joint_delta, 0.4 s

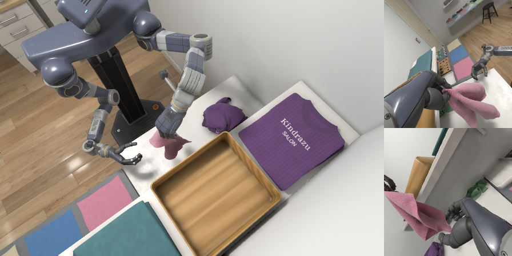R joints 88 -19 -48 105 80 -83 5, 435 -128 215, 21 97 9, 98 -21 0, 45, tips 15 17 125, 21 77 125, 4 77 125, -12 77 122, -27 80 109. L joints 17 112 -68 51 118 -91 -34, 536 15 482, 0 0 -100, -17 98 0, 0, tips 12 -51 120, 23 -58 126, 0 -54 126, -12 -48 121, -28 -50 109. Torso joints 571. Base. Camera 848 -98 1286, -30 22 -93, 59 81 0

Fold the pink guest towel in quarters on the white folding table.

R500500501498500500498499t500500500i500500500m500500500r500500500l500499500 L530486538567441518605500t509471481i496528487m504514493r500500500l500500500 T501
